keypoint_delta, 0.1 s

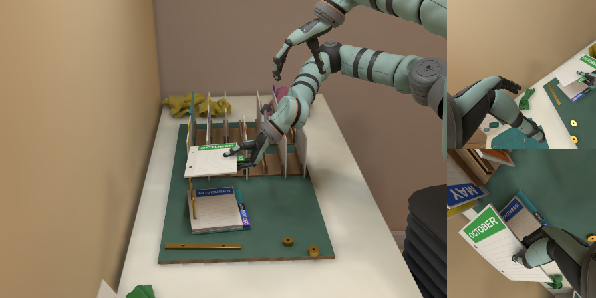R -8 636 1258, -98 6 -16, 8 99 -13, 0, tips 12 33 104, 21 43 106, 5 44 105. L 148 356 1088, 0 100 0, 97 0 23, 81, tips 13 10 103, 18 -89 104, 3 -90 105. Base. Camera 800, -1 44 90, 100 3 0

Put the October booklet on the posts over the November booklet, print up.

R496523500506504475506505479t508536477i492477487m498484490 L500500500
